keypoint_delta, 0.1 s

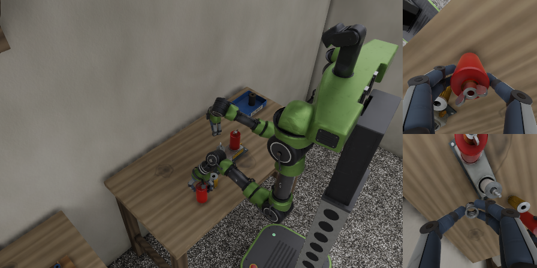R 46 1282 1313, -1 100 0, 33 0 -94, 14, tips 0 -15 144, 12 16 146, -12 17 146. L -24 1395 1016, 0 100 -1, -100 0 -7, 50, tips 0 34 145, 12 -32 146, -12 -33 146. Base. Camera 2304, -1 70 71, 100 2 0

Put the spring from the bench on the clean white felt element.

R527495452507500488497500514t500507498i500495498m500493498 L500499500515501501485501499t500479495i500517496m500518495 B500500500
